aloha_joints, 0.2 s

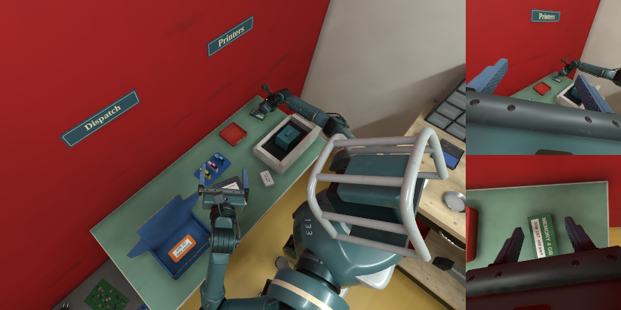R joints 32 51 -22 53 -113 48 -21, 572 -566 42, 59 -1 -81, -1 -100 0, 67. L joints 36 23 -17 140 -122 66 1, 400 26 448, 52 -85 -7, -85 -51 -14, 110. Torso joints 499. Base. Camera 184 331 1141, 27 -45 -85, -85 -52 0
[0.635, 0.405, -0.305, 2.445, -2.136, 1.149, 0.026, 1.00, 0.553, 0.888, -0.387, 0.919, -1.967, 0.837, -0.372, 0.61, 0.499, 0.000, 0.000, 0.000]

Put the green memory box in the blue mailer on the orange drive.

[0.635, 0.406, -0.305, 2.445, -2.135, 1.148, 0.025, 1.00, 0.564, 0.857, -0.394, 0.858, -1.961, 0.805, -0.415, 0.61, 0.499, 0.000, 0.000, 0.000]
